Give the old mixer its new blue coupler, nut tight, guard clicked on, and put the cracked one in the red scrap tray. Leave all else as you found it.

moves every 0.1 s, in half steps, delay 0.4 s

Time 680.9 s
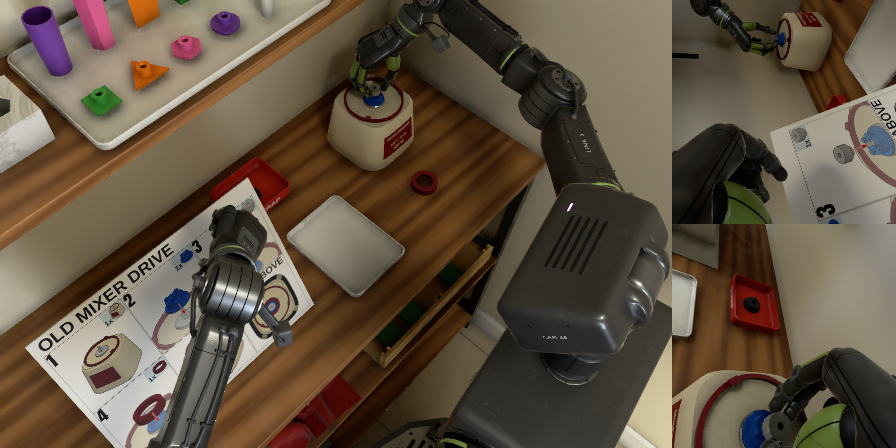C557 R525746494500600500403500475022t515528624i524564625m506564625r490541566l478539560e598706449 L461714378442573536446500416030t515485624i515422626m507457574r490460566l479461560e457699272

R501494497498582501500t502514496m499492497r500500497l501501497
R499494496498584501500i498492498m499491497r500500497l501501497
R499496496498586501500m500492497
R501496497498590501500i498491497r500500497l500500498
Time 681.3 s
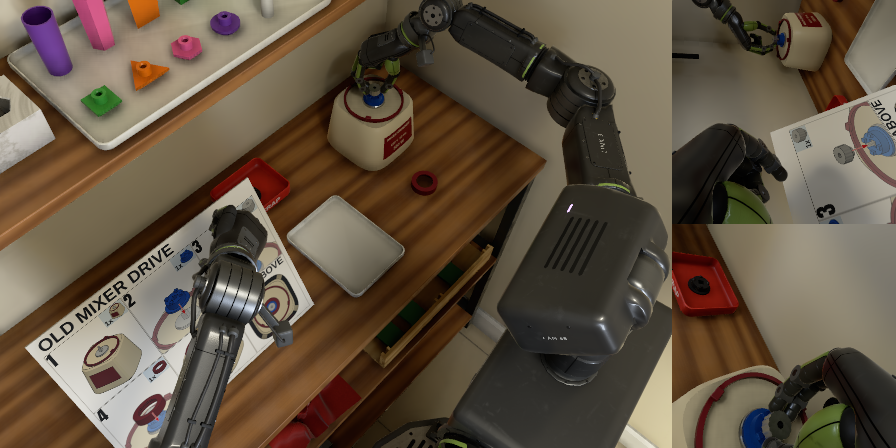C557 R525747494501600500402501521018t515531624i524563625m507564625r490541565l479539559e611705449 L461714378442573537446500416030t515485624i515422626m507457574r490460566l479461560e457700272

R501496497500600500500t502514496r500501497l500500498
R501496497500606500500
R501496497498608501500t501514496r500501497l500501498
R501498497497608499500e398492496 Le500500500
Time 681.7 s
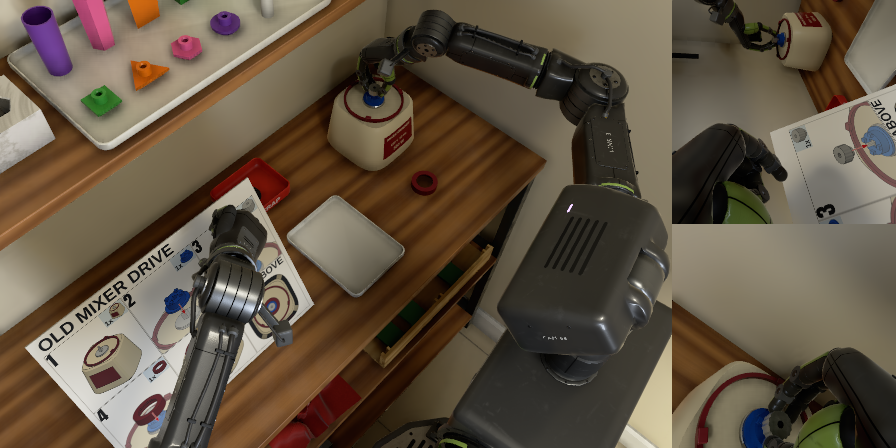C557 R525747494500600500434500575017t515531624i524563625m506563625r490541561l479540555e613703448 L461714378442573536446500416030t515485624i515422626m507457574r490460566l479461560e457700272

R502498496499606498500
R502498496499602498500i499493498r500501499l500501499
R502498496497596499500
R504498495497582499500
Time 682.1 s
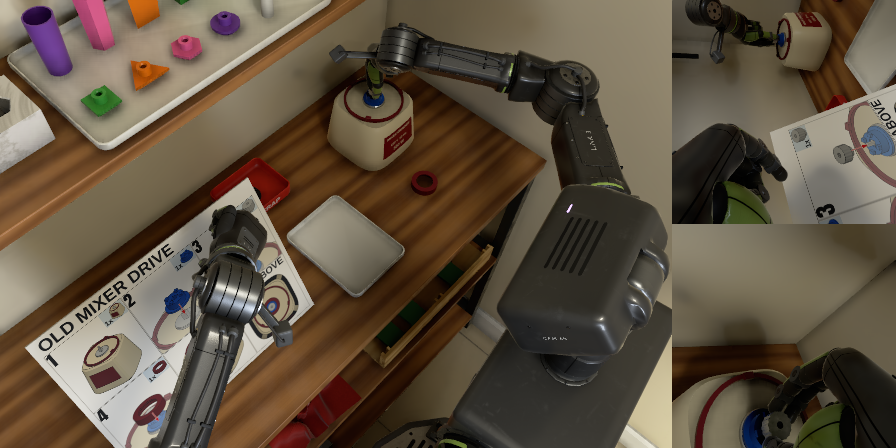C557 R525747494499600500506500600017t515531624i524562625m506562625r490541558l479540553e599703449 L461714378442573536446500416030t515485624i515422626m507457574r490460566l479461560e457700272

R504498495499548498500
hold
R504498495
hold
